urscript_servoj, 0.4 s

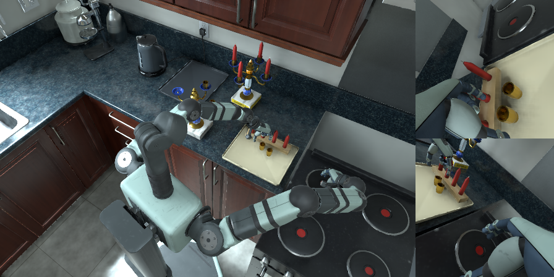R joints 130 29 -21 66 -51 -37 -16, 580 -366 150, -12 23 -97, 90 44 0, 74, tips 12 -4 104, 20 83 105, 5 83 105, -8 34 55. L joints 118 -8 18 64 -5 -21 -26, 648 -15 82, 1 1 -100, -76 66 0, 42, tips 13 -2 105, 13 -78 106, 5 -37 63, -8 -34 55. Torso joints 768. Base. Camera -175 -429 1212, 45 43 -78, 68 -74 -1
servoj([2.2705, 0.5008, -0.3714, 1.1433, -0.8890, -0.6538, -0.2851]) # right
rq_move(20) # right
set_thumb([0.012, -0.004, 0.104]) # right
set_index([0.020, 0.083, 0.105]) # right
set_middle([0.005, 0.083, 0.105]) # right
set_ring([-0.008, 0.034, 0.055]) # right
servoj([2.0570, -0.1394, 0.3160, 1.1092, -0.0816, -0.3670, -0.4601]) # left
rq_move(121) # left
set_thumb([0.013, -0.002, 0.105]) # left
set_index([0.013, -0.078, 0.106]) # left
set_middle([0.005, -0.037, 0.063]) # left
set_ring([-0.008, -0.034, 0.055]) # left
set_torso([0.768])
set_base([0.000, 0.000, 0.0000])

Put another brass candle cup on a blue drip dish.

set_thumb([0.012, -0.005, 0.105]) # right
set_index([0.020, 0.082, 0.105]) # right
servoj([2.0158, -0.1529, 0.3123, 1.0672, -0.0789, -0.3667, -0.4611]) # left
rq_move(165) # left
set_thumb([0.013, -0.012, 0.105]) # left
set_index([0.013, -0.068, 0.105]) # left
set_middle([0.005, -0.037, 0.062]) # left
set_base([0.000, 0.000, 0.0001])
